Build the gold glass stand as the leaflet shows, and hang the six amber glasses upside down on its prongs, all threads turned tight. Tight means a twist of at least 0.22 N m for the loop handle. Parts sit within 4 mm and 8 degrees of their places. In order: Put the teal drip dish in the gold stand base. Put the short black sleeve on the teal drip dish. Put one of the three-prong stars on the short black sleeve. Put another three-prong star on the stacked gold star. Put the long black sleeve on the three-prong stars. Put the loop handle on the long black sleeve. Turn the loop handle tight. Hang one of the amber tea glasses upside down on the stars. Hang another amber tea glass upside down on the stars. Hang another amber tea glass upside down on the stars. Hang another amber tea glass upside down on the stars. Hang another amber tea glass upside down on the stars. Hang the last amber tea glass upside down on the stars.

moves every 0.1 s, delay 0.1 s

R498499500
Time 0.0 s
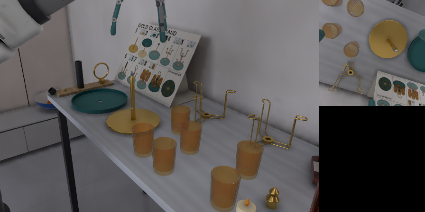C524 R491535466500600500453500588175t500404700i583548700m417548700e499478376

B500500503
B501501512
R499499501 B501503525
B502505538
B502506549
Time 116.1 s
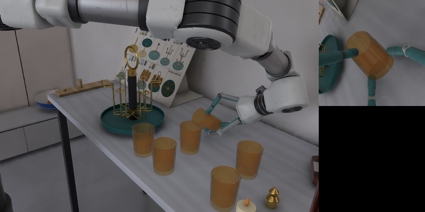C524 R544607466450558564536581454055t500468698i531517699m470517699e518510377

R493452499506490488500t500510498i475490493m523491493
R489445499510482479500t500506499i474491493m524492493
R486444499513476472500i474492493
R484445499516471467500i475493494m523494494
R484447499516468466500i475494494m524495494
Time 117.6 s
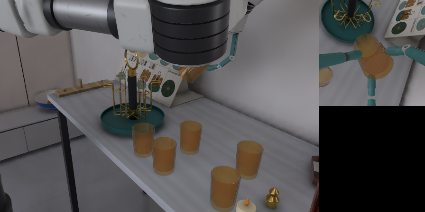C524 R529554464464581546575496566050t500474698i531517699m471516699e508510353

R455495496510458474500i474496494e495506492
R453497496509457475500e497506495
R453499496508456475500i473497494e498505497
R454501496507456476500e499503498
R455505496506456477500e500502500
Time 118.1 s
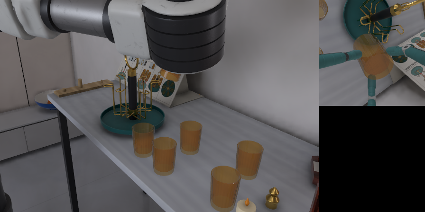C524 R512552463471588538519467592050t500474698i530517699m471517699e507511350

R455508496505456479500i474495494
R457512499505459481500
R461515502504465484500
R469516507503476489500
R478514510
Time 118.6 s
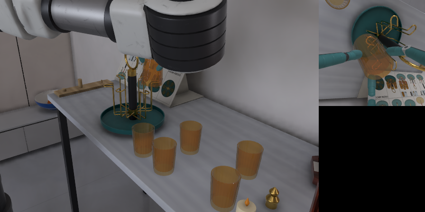C524 R495556462478593529455464582050t500474698i530518699m471517699e507511351

R487509509
R493504505
hold
hold
hold
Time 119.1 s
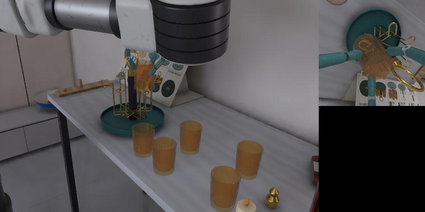C524 R490561464480594528445465576050t500474698i530518699m471517699e509510354

R499507501499500499500
R499517502497500498500
R499529502
R499537502498500498500
R499540500
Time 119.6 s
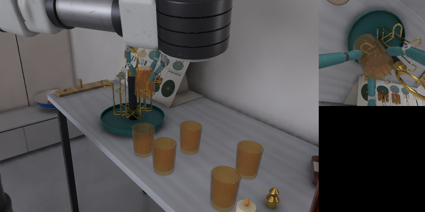C524 R490567465481595526444468577050t500474698i530518699m471517699e510509356

R498539499
R498531499
R498521499
R499511499e498504497
hold
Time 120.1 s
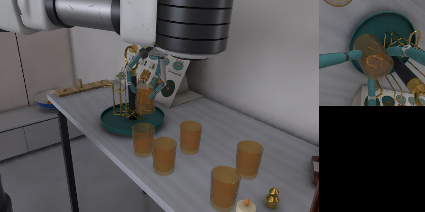C524 R490581465482595525444469577050t500474698i530518699m471517699e509509355

hold
hold
hold
Rt500501500i481495496m518495496
Rt500501500i493499499m507499499
Rt500499500i500501500m500501500
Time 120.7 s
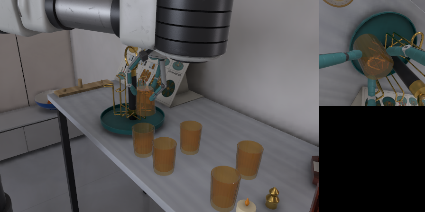C524 R491582465482595525444469577050t500474698i531517699m470516699e509510355

Rt500499500i501501500m499502500
Rt500498500i501501500m499502500
Rt500497500i501501500m499502500
Rt500492500i504503500m496503500
Rt500488501i506504500m494504500
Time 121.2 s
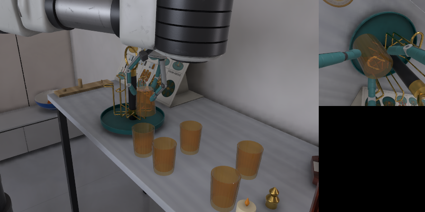C524 R491581465482595525444469577057t500471698i533519700m468519699e509510355

Rt500490501i504502500m496502500
Ri501500500m499500500
Ri498499500
Rt500499500
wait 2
R498491499t500494500i505503500m495503500
R499482498t500488500i510505500m491506500
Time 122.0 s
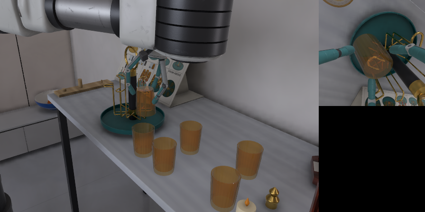C524 R491581465482595525444469577070t500459699i536521700m464521699e509510355

R502468495501500501500i509505500m491506500
R509460490m495503500
R524467478504500503500
R539479465506499505500
R552493455508499507500
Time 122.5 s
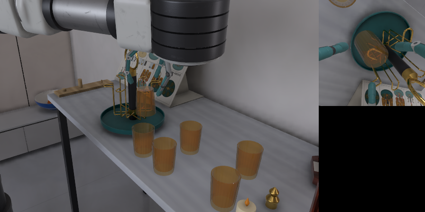C524 R495570461480594528445466576093t500447699i546526700m454526699e505511348

R557501450509498507500
R556514451509499507500
R553525454509499507500
R544535461508499506500
R536539468507499505500
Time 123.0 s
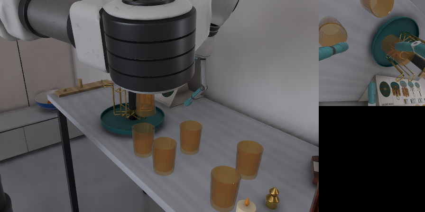C524 R516574443470587539448451570093t500447699i546526700m454526699e493514333

R526535477506499503500
R517526484
R509515491502500501500
hold
hold
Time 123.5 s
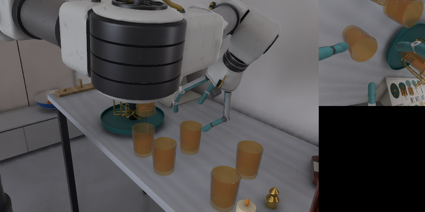C524 R525585435465583544450444566093t500447699i546526700m454526699e492514332

hold
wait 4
R499498501
hold
hold
hold
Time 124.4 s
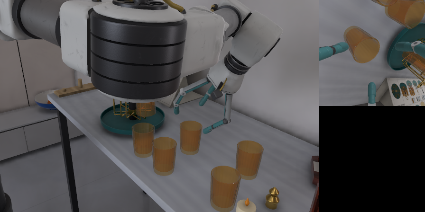C524 R525585436466583544450444566093t500447699i546526700m454526699e492514332

hold
R498506500t500505500i496498500m504497500
R497513501
R496522502500499499500t500505500i496498500m504498500
R496526503t500505500i494496500m506497500
R495528503t500516498i481489497m519489497
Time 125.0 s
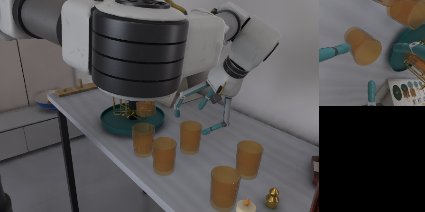C524 R525590436466583544449444566083t500453699i542524700m458524699e493514333

R495527503t500500501i499500500m501500500
R496524502t500495501i506503501m494503501
R497520502t500492501e505504505
R498513501i504502500m496502500
Ri501501500m499501500
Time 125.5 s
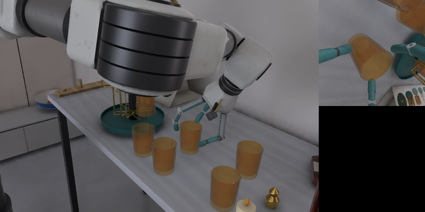C524 R524600437466583544449444565079t500454700i540523700m460523700e495514335

R498501500
hold
hold
hold
Rt500505500i496497500m504497500
hold
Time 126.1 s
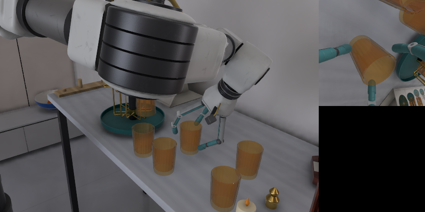C524 R524602437466583544449444565080t500454700i540523700m460523700e495515335

Rt500505500i496497500m504498500
Rt500505500i495498500m505498500
Rt500505500i495498500m505498500
Rt500501500i495498500m505497500
Rt500499500i495497500m500499500
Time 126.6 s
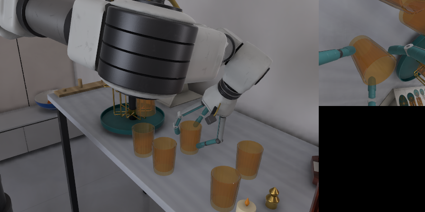C524 R524602437466583544449444565065t500461700i533519700m466520700e495515335

Rt500505499i494497499m506496499
Rt500512498i487492497m514492497
Rt500518496i479488494m522488494
Rt500517496i478487494m523487494
Ri478488494
hold
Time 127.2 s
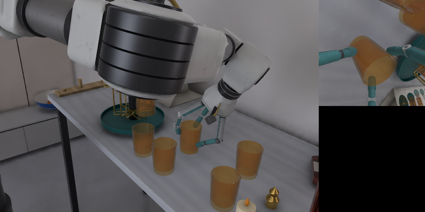C524 R524602437466583544449444565060t500464699i531518699m468519699e495515335

Rt500515497
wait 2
R499490500
R500480501499500499500
R501470510492500494500i477490494m523488494
R503465521484500488500
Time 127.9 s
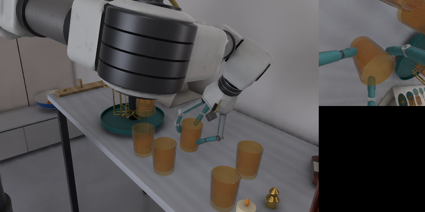C524 R524599438466584543448445566058t500465698i531516699m467518699e494514334

R505469535474500480500
R507477545467500474500e547486566
R507485551463500470500i478492494m524489494
R508491554462500468500
R508497554461500467500
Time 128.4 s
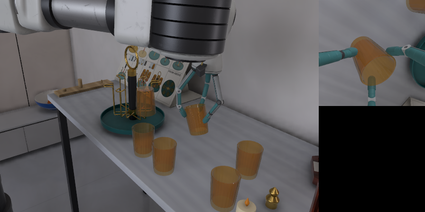C524 R529590449493600506438491578058t500466698i530517699m467519699e508509352

R507504552461501467500
R506513550461500467500t500513498i477492494m523489494e514513642
R505522547461500467500e497515642
R504528541464499470500e483513633
R504528535468499473500e472511619
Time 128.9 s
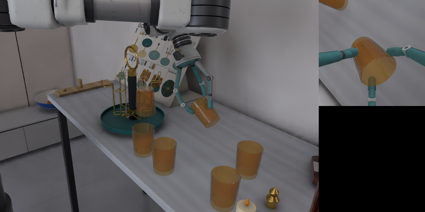C524 R536595467537578449452563561058t500467698i530518699m467519699e519512417

R504523526475499478500e469507594
R503515518483499484500e472505569
R502508510490499490500e481502540
Rt500511498i477491494m524490494
hold
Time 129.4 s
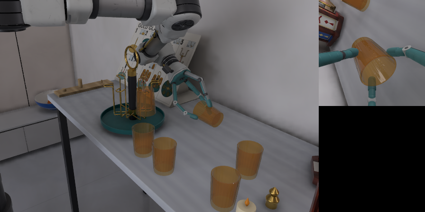C524 R538601474552553433467585542058t500467698i530519699m467519699e510514443

hold
R499498499501500500500
Ri477492494m525490494
R498502499500500499500
R497510498498500499500
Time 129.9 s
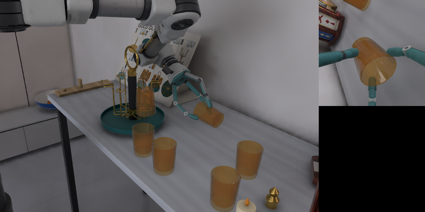C524 R538601474552553433468585542058t500468698i530519699m467520699e510514444

R497516498497500498500
R497517498t500510498i476493494
R498513498
hold
hold
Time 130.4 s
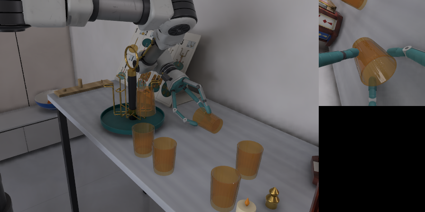C524 R538607473553550432469586540058t500468698i529520699m467520699e508518446

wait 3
Rt500507499i482494496m519493496
Rt500502500i494498499m507498499
Rt500499500i501500500m499500500
Rt500499500i501501500m499501500
Rt500498500i501501500m499501500
Rt500498500i501502500m499501500
Rt500493500i505503500m496503500
Rt500487500i510504500m491505500
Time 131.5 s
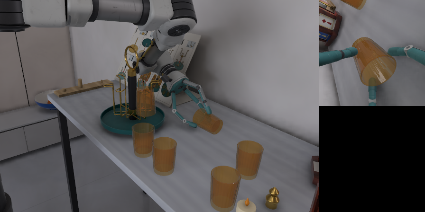C524 R538607473553550432469586540064t500464699i532521699m464522699e508518447

Rt500484500i513505500m488506500
Rt500489501m492503500
Rm498500500
hold
hold
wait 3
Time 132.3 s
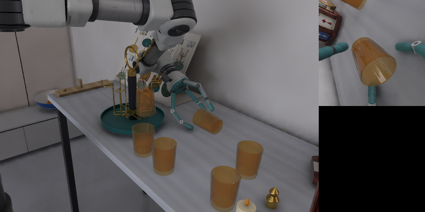C524 R538607473553550432469586540093t500447700i546527699m454527699e508518446

R498497500
R498491501
R497481501500501500500
R497466502502501500500
R497454501506503501500e510473485
R502453497517507505500
R507460490528511509500
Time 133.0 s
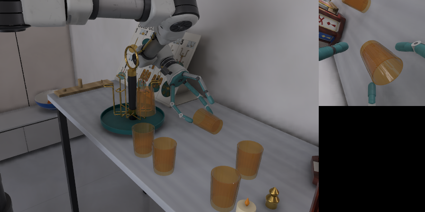C524 R537599474552552432469585542093t500447700i546527699m454527699e509514444

R512470484537515513500
R514477480541518515500
R515482480541520517500
R515486480540521518500
R515491479539522520500
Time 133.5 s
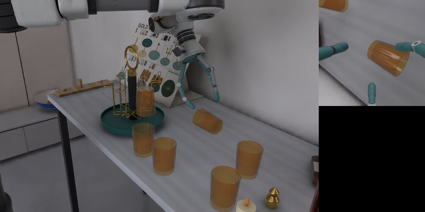C524 R540589470530585457470551581093t500447700i546527699m454527699e520504412

R516494479537523522500
R516498478536523524500
R515501479535523526500
R514507480534523528500
R513513481532523530500
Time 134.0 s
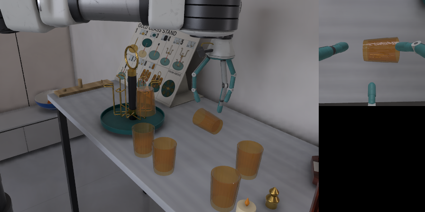C524 R545589465490599508496492600093t500447700i546527699m454527699e516508371

R513518482529522533500
R513521483527521534500
R512520486524519533500
R510518488521516529500
R507513492517512523500
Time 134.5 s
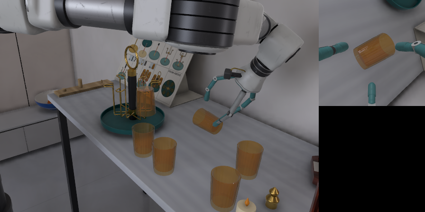C524 R547596461460579547532464588093t500447700i546527699m454527699e513510364

R504508495512508516500
R502503497507505510500
hold
R498498499
hold
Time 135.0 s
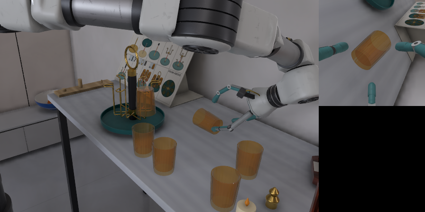C524 R550598460451559564551459576093t500447700i546527699m454527699e516510370

hold
R494502503500499500500t500502500i497498500m502499500
R491506507t500505500i496497500m504498500
R489510510i496497500m504498500
R488512511500499500500t500505500i496497500m504497500
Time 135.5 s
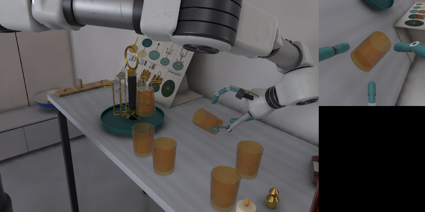C524 R548600461450559564550459576087t500450700i543524699m456525699e516511371

R489512510t500501500i499500500m501499500
R489512510t500511498i486492498m514492498
R490511509t500502500i498499500m502499500
R491510508t500509499i490494499m511494499
Rt500496501i506504501m495503501
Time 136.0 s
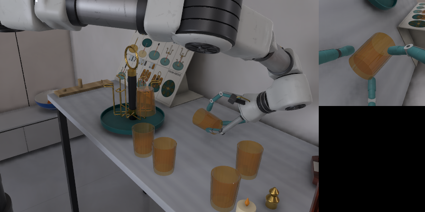C524 R544606466450559564550459577067t500459699i534519699m465520699e517511375

R496503502i505503501
hold
hold
hold
hold
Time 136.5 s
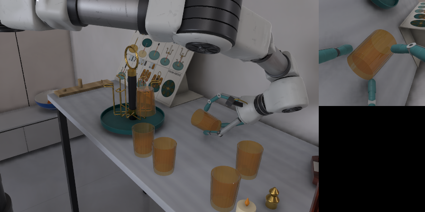C524 R544607466450559564550459577076t500455700i539522700m461522700e517512376

hold
hold
hold
hold
hold
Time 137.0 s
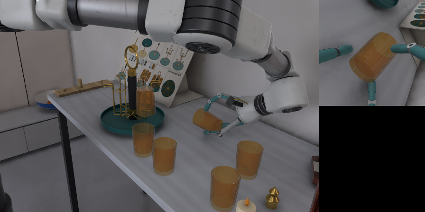C524 R544607466450559564550459577076t500455700i539522700m461522700e517512376

Rt500505500i496497500m504497500
hold
Rt500505500i495498500m504497500
Rt500505500i495498500m505498500
Rt500505500i495498500m505498500
Rt500506500i500499500m505498500
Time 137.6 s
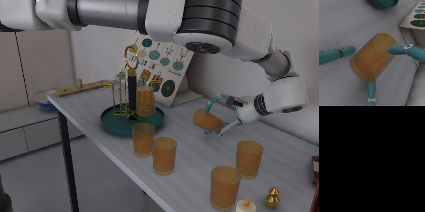C524 R544607466450559564550459577065t500462700i534520700m466519700e517512376

Rt500501500m500500499
Rt500506498i491495498m508495498
Rt500512497i481490496m516490496
Rt500518496i476487494m523486495
Rm523487494
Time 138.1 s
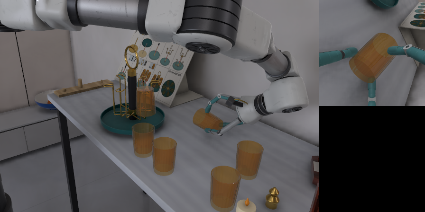C524 R544607466450558564550459576060t500466699i532519699m468519699e517512376

hold
Rt500515496i480488495m522485494
hold
hold
R497490499
R497479500498500499500
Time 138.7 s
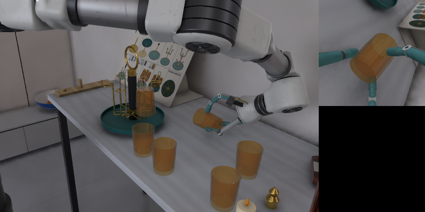C524 R544607466450558564550459576057t500467698i530518699m469519699e517512376

R493460502494502499500
R489444506489504500500i486494497m521484494
R483430512481508500500t500515497i490498498m521483494
R478423516474512500500
R475419520469515500500m520482494
